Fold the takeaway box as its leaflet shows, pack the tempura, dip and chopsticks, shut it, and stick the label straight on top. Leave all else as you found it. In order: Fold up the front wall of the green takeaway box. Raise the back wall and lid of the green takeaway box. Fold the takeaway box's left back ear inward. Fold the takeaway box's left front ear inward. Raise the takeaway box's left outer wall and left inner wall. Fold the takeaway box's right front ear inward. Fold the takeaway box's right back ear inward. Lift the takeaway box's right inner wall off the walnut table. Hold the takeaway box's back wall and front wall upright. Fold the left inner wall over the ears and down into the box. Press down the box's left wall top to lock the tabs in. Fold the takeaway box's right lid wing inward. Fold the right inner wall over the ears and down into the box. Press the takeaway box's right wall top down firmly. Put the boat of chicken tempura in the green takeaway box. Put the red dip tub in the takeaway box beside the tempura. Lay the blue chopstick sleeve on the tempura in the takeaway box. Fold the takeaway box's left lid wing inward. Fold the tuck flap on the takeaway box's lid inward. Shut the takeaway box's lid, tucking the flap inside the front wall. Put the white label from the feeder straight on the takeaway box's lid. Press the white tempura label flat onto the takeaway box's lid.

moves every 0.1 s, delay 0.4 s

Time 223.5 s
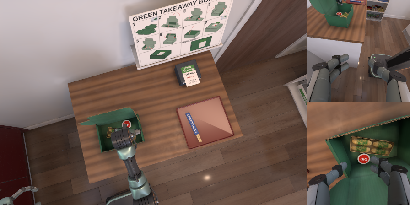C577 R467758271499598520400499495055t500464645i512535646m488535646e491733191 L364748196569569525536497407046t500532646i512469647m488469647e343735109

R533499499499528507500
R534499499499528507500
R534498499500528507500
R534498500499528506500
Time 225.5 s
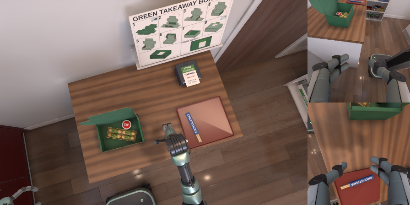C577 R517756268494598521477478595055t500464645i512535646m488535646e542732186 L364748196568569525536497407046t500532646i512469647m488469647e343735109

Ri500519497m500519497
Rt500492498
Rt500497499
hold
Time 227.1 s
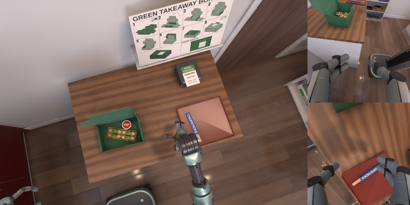C577 R528757268493598520514481597088t500445645i512550646m488550646e551727184 L364748196568569525536497407046t500532646i512469647m488469647e343735109

R516500499499516504500t500509492i500491494m500491494
R516500499499515504500t500509489i500497498m500497498
R516500499499515503500t500512488i500497500m500497500
R517500499499516503500t500510491i500499500
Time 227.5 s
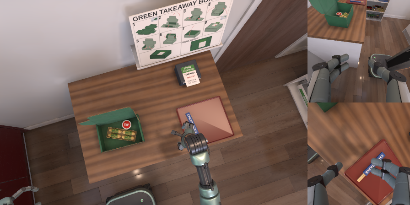C577 R536757268492598520537484592062t500453645i512533634m488533634e557723182 L365748196568569525536497407046t500532646i512469647m488469647e343735109

R516499499499515504500t500507496m500499500
R516499499499515504500t500497504i500497499m500497499
R516500499499515504500t500494503i500499500m500500499
R516500499500515503500t500503499m500501500
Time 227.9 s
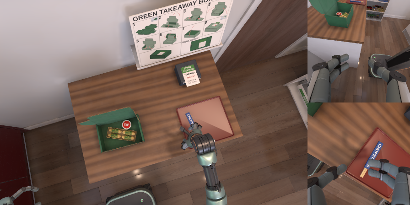C577 R543758268492598520558488580043t500467632i512527631m488527631e562720180 L364748196568569525536497407046t500532646i512469647m488469647e343735109

R516500499499515503500t500505496i500503500m500503500
R517500499499515504500t500502497i500501500m500500501
R515501500499513503500t500502499
R512504503500512502500m500499500
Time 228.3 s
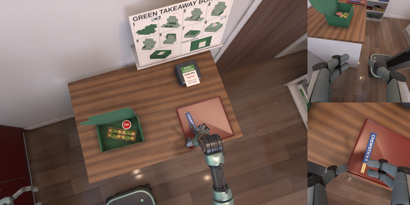C577 R550758269491597521575493565041t500467633i512525630m488525630e566716179 L365748196568569525536497407046t500532646i512469647m488469647e343735109

R506509510500509502500
R498515517500506502500
R494515517
R496507508
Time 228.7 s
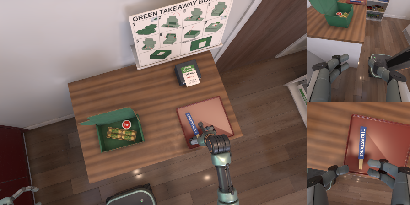C577 R556759269491597522588498548038t500471630i512527630m488526631e569713178 L365748196568569525536497407046t500532646i512469647m488469647e343735109

hold
hold
hold
hold
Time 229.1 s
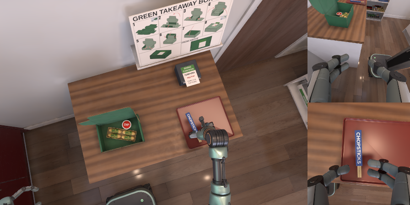C577 R556765276489597522591501541036t500472630i512526630m488526630e562718183 L364748196568569525536497407046t500532646i512469647m488469647e343735109

hold
R498499499
hold
hold
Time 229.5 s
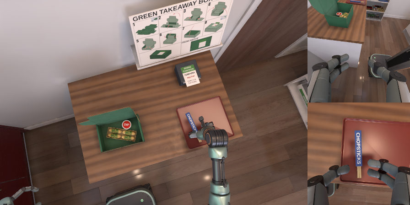C577 R556765275490597522591500541036t500472630i512526630m488526630e561718183 L365748196568569525536497407046t500532646i512469647m488469647e343735109

R500499499
hold
R499501500
R497513502501501498500
